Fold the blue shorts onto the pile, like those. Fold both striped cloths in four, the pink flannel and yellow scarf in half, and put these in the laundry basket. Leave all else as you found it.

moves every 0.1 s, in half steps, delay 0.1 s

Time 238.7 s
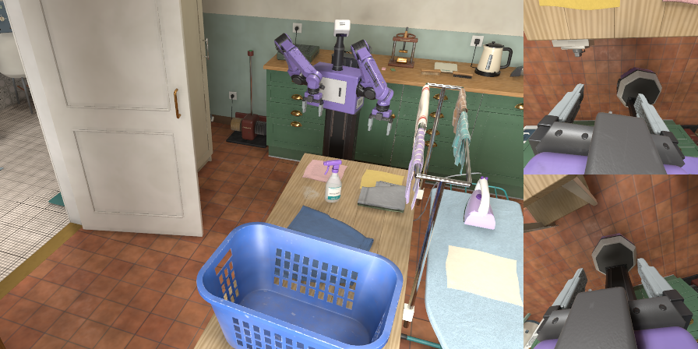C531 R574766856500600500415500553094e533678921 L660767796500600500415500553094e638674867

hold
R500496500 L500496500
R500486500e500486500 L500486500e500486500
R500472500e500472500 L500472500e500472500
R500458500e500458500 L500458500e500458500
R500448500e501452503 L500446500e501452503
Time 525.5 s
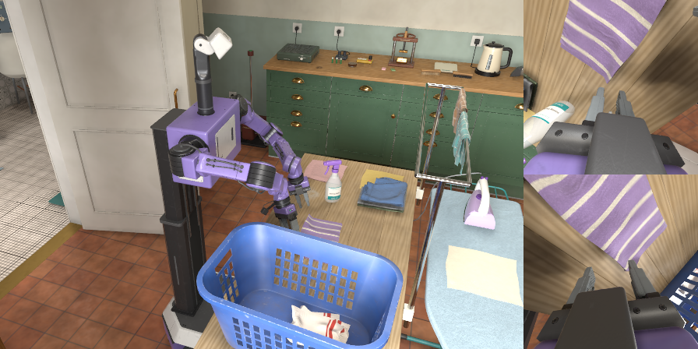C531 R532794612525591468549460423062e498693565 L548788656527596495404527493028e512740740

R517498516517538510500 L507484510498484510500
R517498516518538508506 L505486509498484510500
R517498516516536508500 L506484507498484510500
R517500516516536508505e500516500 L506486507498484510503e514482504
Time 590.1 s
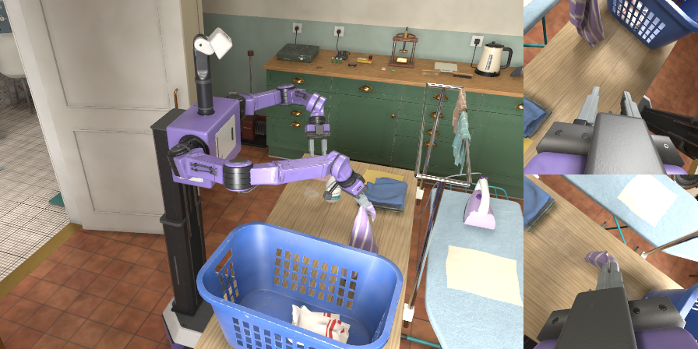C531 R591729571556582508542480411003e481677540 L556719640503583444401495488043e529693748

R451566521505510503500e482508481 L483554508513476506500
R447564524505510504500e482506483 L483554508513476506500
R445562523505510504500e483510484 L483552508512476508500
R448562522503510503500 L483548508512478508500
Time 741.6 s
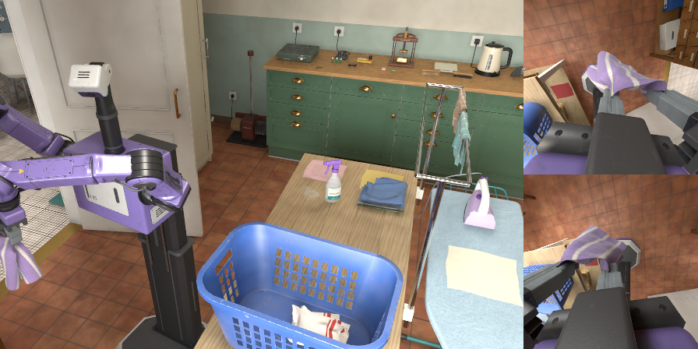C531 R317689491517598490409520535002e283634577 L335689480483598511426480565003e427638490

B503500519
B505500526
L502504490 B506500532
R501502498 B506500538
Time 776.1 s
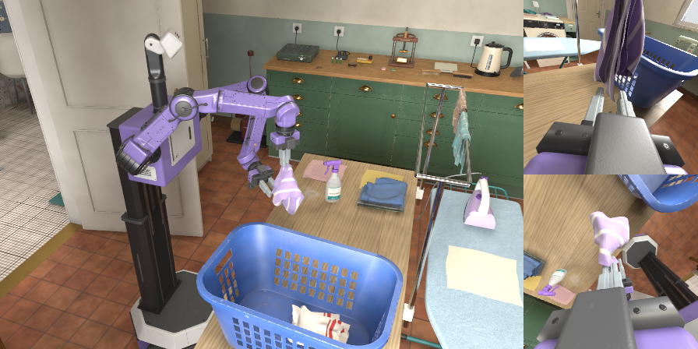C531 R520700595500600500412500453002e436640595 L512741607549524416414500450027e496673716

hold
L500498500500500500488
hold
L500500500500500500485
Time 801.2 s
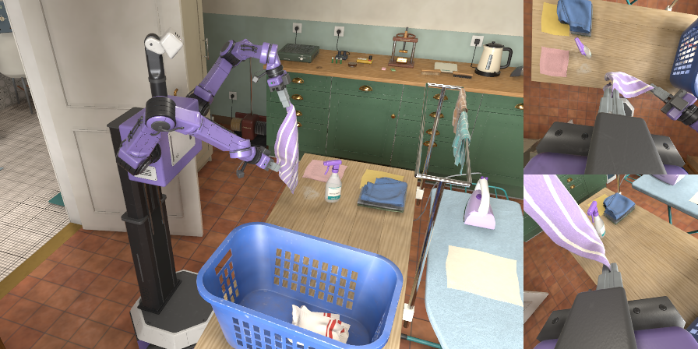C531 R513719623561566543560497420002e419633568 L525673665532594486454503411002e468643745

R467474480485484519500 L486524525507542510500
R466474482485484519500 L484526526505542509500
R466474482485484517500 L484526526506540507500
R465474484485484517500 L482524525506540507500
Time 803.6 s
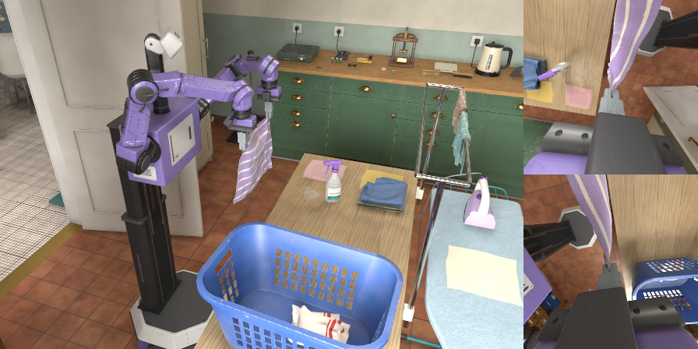C531 R482694617500600500594500466002e405622586 L507694688500600500406500534002e470662760

hold
hold
hold
hold
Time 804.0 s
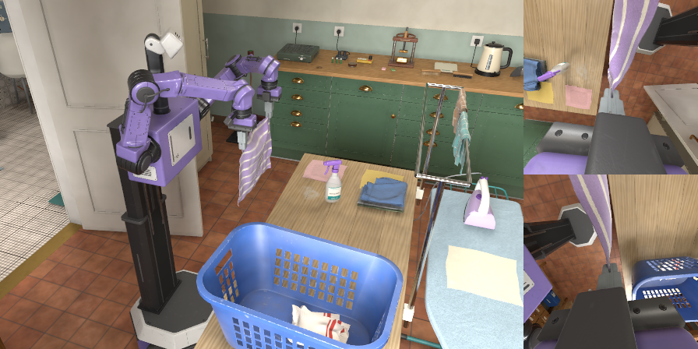C531 R482694617500600500594500466002e405622586 L507694688500600500406500534002e470662759

hold
hold
R500504500 L500504500
R500514500e498512499 L498514499e498508499
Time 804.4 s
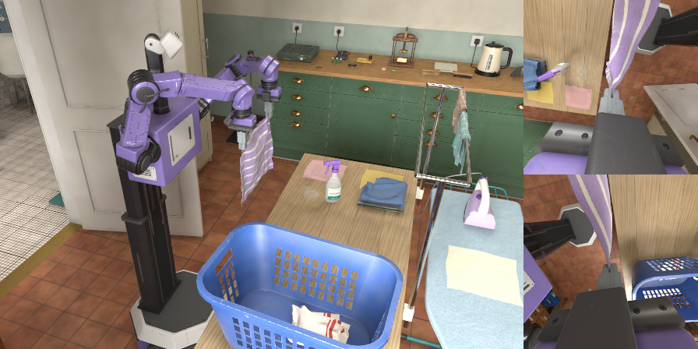C531 R482694617500600500594500466002e405622586 L507694688500600500406500534002e470662759

R500528500e498528499 L498526499e496522498
R500542500e498542499 L500540500e498538499
R500552500e500548500 L502552501e500550500
R500558500e500550500 L500558500e501554503
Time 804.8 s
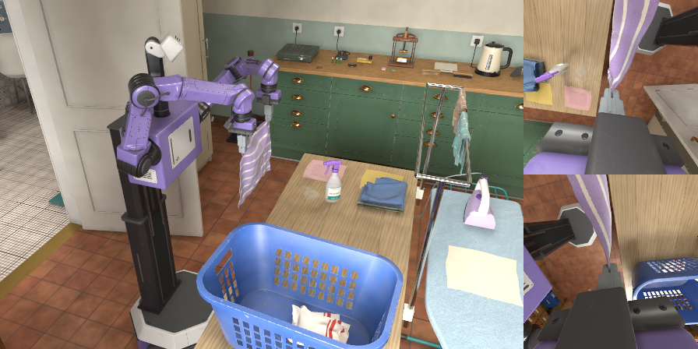C531 R482700617500600500594500466002e406629587 L507700687500600500406500534002e470668760

R500556500e501550498 L500558500e502552501
R500552500e501548498 L500552500e500550500
R500548500e498548499 L498548499e500548500
R498546499e498548499 L498546499e500548500
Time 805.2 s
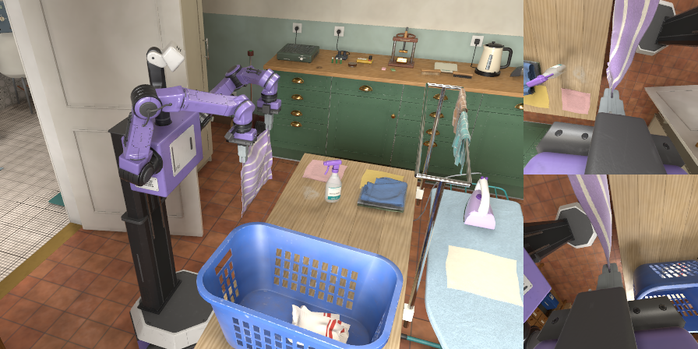C531 R482711617500600500594500466002e406638586 L507711688500600500406500534002e470678760

R500546500e498548499 L498546499e500548500
R500546500e498548499 L500546500e500546500
R500548500e500548500 L500548500e500548500
R500548500e498548499 L500548500e500548500
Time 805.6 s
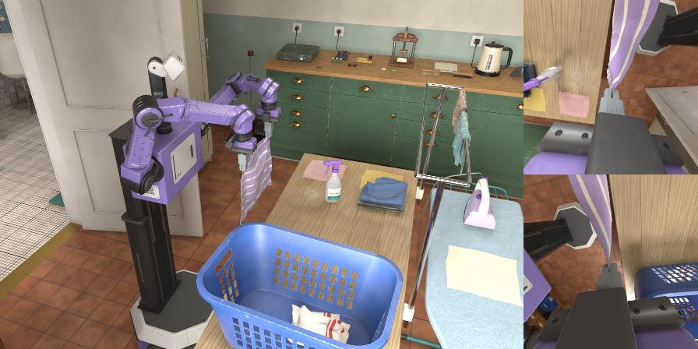C531 R482720617500600500594500466002e406647586 L507719687500600500406500534002e470687760

R500546500e498548499 L500548500e500548500
R500546500e498548499 L500546500e500548500
R500542500e498548499 L500542500e501546498
R500532500e496544500 L500532500e499540497
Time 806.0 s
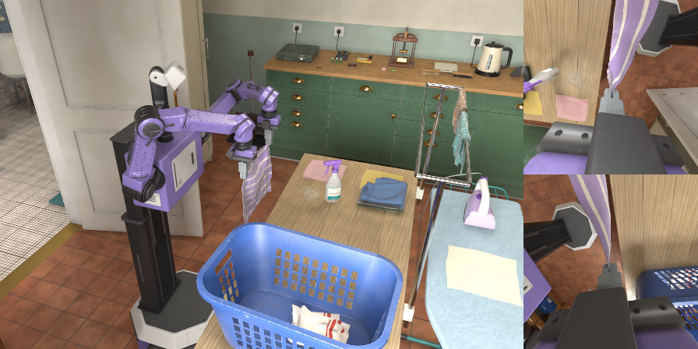C531 R482727617500600500594500466002e406654586 L507727687500600500406500534002e470694760

R500516500e496528500
R498506499
hold
hold
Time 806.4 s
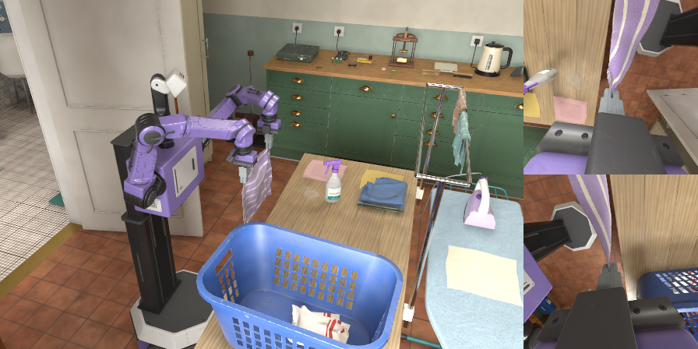C531 R482731617500600500594500466002e405660587 L507731687500600500406500534002e470699759

hold
L500502500
R500500500
hold
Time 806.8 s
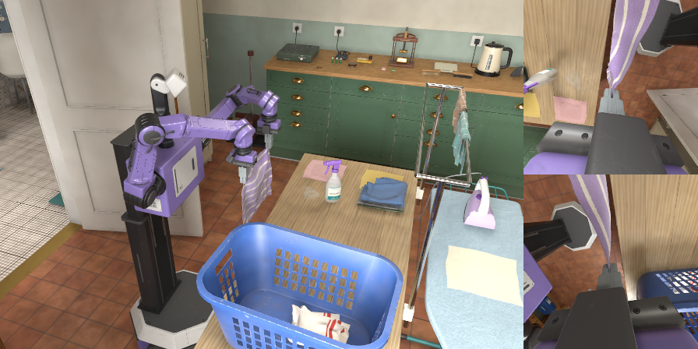C531 R482732617500600500594500466002e405659587 L507731687500600500406500534002e470699759

hold
hold
hold
hold
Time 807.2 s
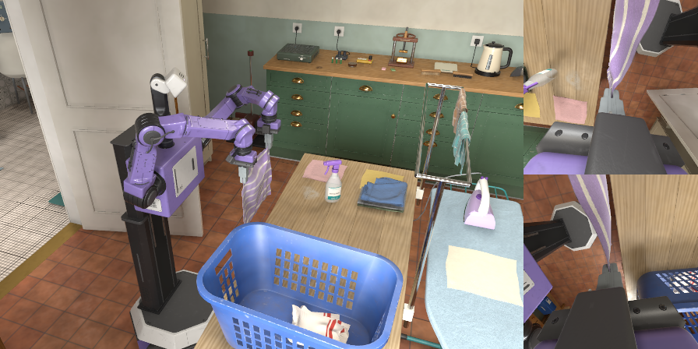C531 R482731617500600500594500466002e405659587 L507732687500600500406500534002e470699759

hold
hold
R502516496498498504500e516506490 L504516502505500503500
R504530491496498509500e534514478 L508530506511502505500
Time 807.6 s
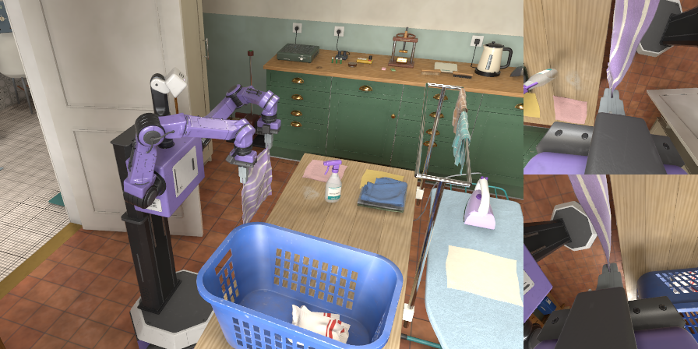C531 R482732617500600500594500466002e405659587 L507732688500600500406500534002e470699759

R510538487496500514500e548522472 L514538502513502506500
R519536487499500513500e553526471 L521536498510500507500
R528532487501500512500e553526480 L528532491507500508500
R535528485504500511500 L536530488505500509500
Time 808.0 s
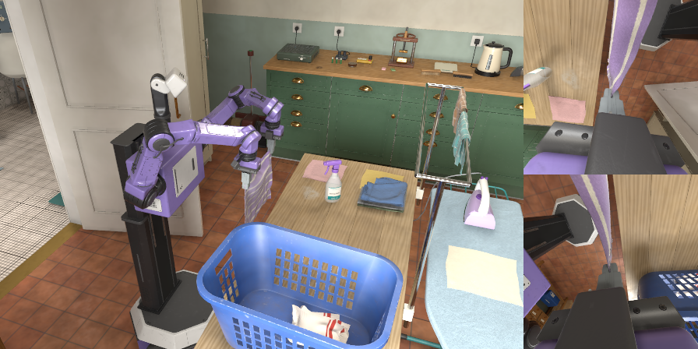C531 R485739615491600498594508466002e415664581 L511739688495600508406492534002e473698756

R543530483502500510500 L544530485505500509500
R549532481503500508500 L550532483503500508500
R552536482 L552534482502500505500
R552536482 L552536482
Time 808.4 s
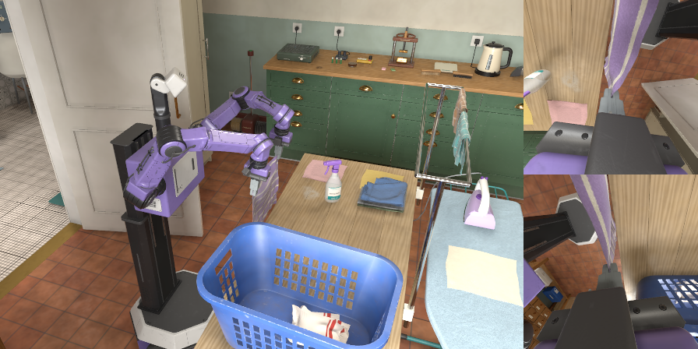C531 R493745611485599500593514466002e426670581 L520745685489599510407486533002e479698749

R550538481 L550538481
R548540482e541532510 L550538481e529522470
R545542483e537530510 L546542482499500497500
R542544484500500496500e531528510 L542544484498502495500
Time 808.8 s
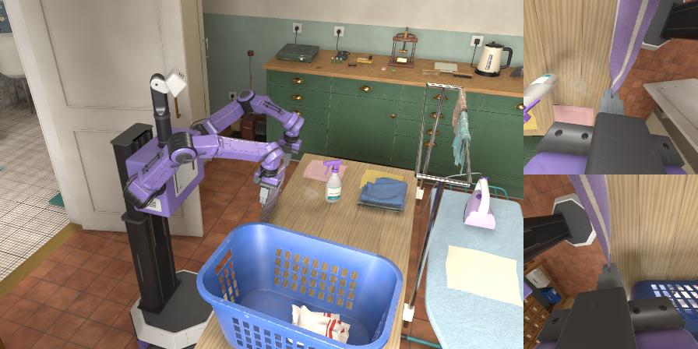C531 R503752608485599500593514466002e434676583 L529752681489599510407486533002e485701743

R537544486498500490500e522522504 L536544488495500491500
R532544488495500487500 L532542488494500489500
R527542490495498487500 L527542490495500487500
R524542491495500487500 L524542491495500487500
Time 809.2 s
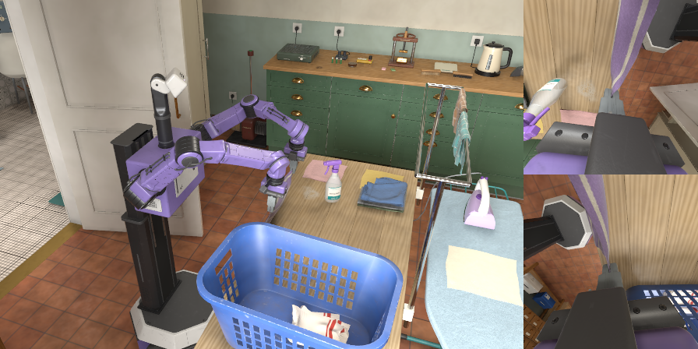C531 R509761606492600498594507466002e437680584 L536761679495600508406493534002e487706741

R524542491496500489500 L523542493497500488500
R520538494496500489500 L519540493496502489500
R512526497 L511526494
hold
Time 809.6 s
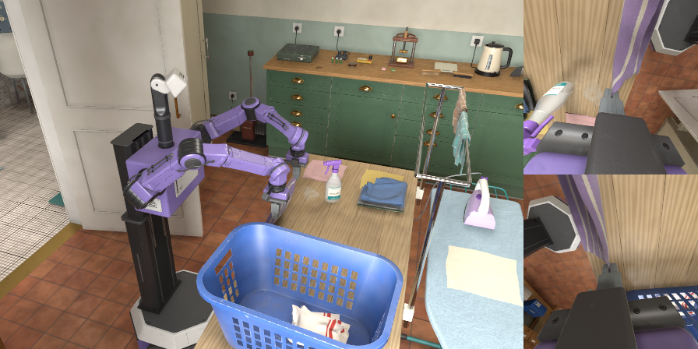C531 R513768604498600495594500466002e439682584 L539768678501600505406500534002e488709742

hold
hold
L500500500
hold
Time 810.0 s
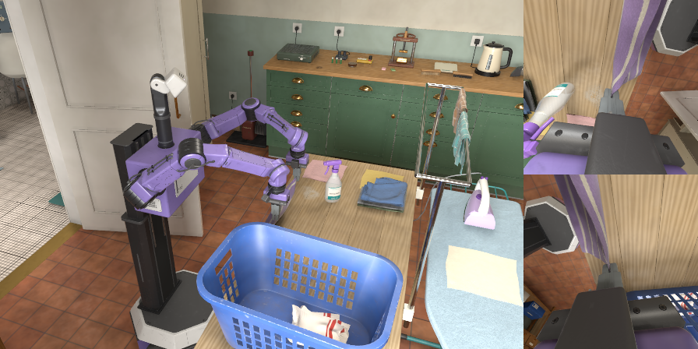C531 R513768604498600495594500466002e439682584 L539768677502600505406500535002e488709742

hold
L500500500
L500500500
hold
